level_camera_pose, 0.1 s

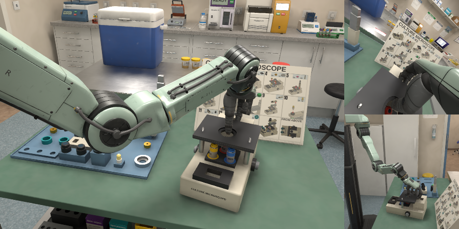R 200 407 755, 0 100 1, 41 -1 91, 55, tips 20 18 149, 31 92 150, 8 92 150, -14 52 68. Camera 561, 1 45 89, 100 -3 0
R550602439500600501541499591055t500500500i500500500m500500500r500500500

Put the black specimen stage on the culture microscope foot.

R550602439500600501541499591056
